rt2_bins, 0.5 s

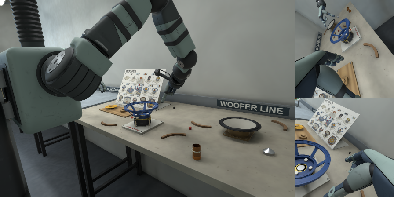R 514 -135 162, -12 48 -87, 90 43 12, 59, tips 13 -11 103, 13 85 105, 5 37 62, -8 34 56. L 412 318 173, 1 0 -100, -34 94 0, 81, tips 13 18 100, 17 -93 103, 3 -97 101, -11 -97 98. Base. Camera -105 -618 351, 70 67 -23, 68 -73 -7

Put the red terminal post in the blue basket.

0 128 127 128 128 128 128 69 128 128 128 128 128 128 128 128 128 128 128 128 128 127 128 128 128 128 0 128 128 128 128 128 128 128 128 128 128 128 128 174 49 129
